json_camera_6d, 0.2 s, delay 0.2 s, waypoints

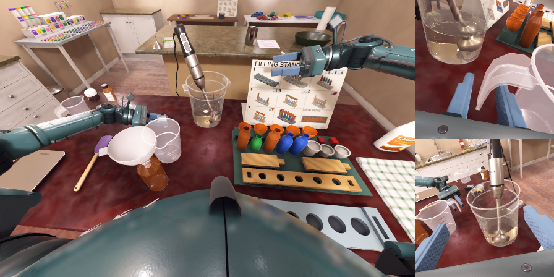R 227 -243 460, -91 -7 40, 32 -72 61, 100. L -188 -78 606, 91 7 40, 22 75 -63, 30. Base. Head 5 50. Camera 515, 0 -65 -76
{"right": {"position": [0.227, -0.243, 0.460], "rotation": [-0.251, -0.687, -0.682, 0.322, -0.723, 0.611], "gripper": 0.100}, "left": {"position": [-0.188, -0.078, 0.606], "rotation": [0.343, -0.659, -0.669, 0.218, 0.749, -0.626], "gripper": 0.030}, "base": [0.000, 0.000, 0.000], "head": [0.087, 0.868]}

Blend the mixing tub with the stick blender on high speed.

{"right": {"position": [0.226, -0.243, 0.458], "rotation": [-0.251, -0.687, -0.682, 0.322, -0.723, 0.611], "gripper": 0.100}, "left": {"position": [-0.228, -0.086, 0.588], "rotation": [0.343, -0.661, -0.668, 0.219, 0.747, -0.627], "gripper": 0.030}, "base": [0.000, -0.001, 0.000], "head": [0.087, 0.853]}
